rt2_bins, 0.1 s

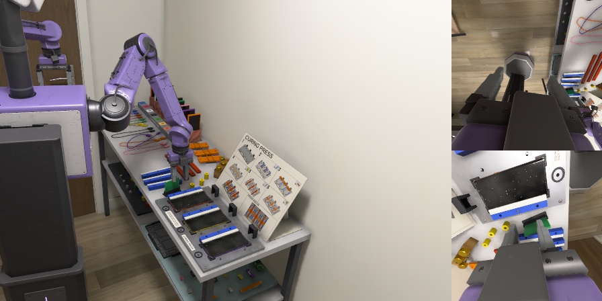R 194 -494 82, 0 0 -100, -15 99 0, 41. L 515 -46 374, 0 0 -100, 0 -100 0, 94. Base. Camera -1060 -198 923, 82 -32 -48, -32 -94 9

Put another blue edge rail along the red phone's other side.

0 141 132 128 128 128 159 143 128 128 128 128 128 128 0 128 128 128
